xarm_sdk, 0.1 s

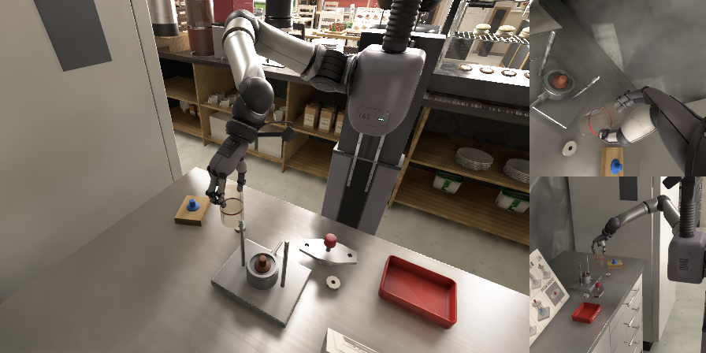R 555 -190 157, 0 0 -100, 99 -15 1, 43, tips 13 12 104, 20 68 106, 5 67 105, -8 36 47. Base. Camera 888 68 510, -71 -38 -59, -48 87 2
arm.set_servo_cartesian([555.4, -190.3, 156.6, 179.7, 0.2, 81.4])
arm.set_gripper_position(455)
arm.move_thumb(12.6, 11.5, 104.5)
arm.move_index(19.7, 67.6, 105.6)
arm.move_middle(5.3, 67.0, 105.3)
arm.move_ring(-8.4, 35.6, 46.8)
base.move(0.0, 0.0, 0.0)

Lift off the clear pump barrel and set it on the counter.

arm.set_servo_cartesian([593.2, -218.9, 118.3, 179.8, 0.1, 78.4])
arm.set_gripper_position(303)
arm.move_thumb(13.6, 29.5, 101.6)
arm.move_index(18.8, 58.1, 104.6)
arm.move_middle(5.2, 57.5, 103.4)
base.move(-0.2, 0.1, 0.0)
